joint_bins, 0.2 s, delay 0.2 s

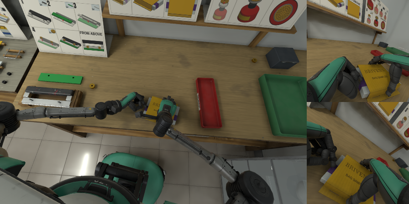R joints 53 51 -72 125 16 -79 78, 461 -121 23, 11 1 -99, 99 -7 11, 96, tips 15 -12 122, 21 112 121, 4 110 123, -13 111 120, -28 103 103. L joints 61 49 -91 111 -15 -20 138, 466 -29 33, 5 -81 -58, -99 5 -16, 0, tips 21 -44 80, 19 -38 120, 6 -44 74, -10 -40 66, -22 -39 60. Torso joints 254. Base. Camera 202 -108 714, 39 6 -92, 24 -97 4

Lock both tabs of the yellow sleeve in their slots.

128 128 128 129 128 128 128 255 128 124 127 128 131 126 128 130 127 128 130 127 128 128 127 131 130 127 132 132 126 127 0 128 128 128 129 129 128 128 128 128 128 128 128 128 128 128 128 128 128 128
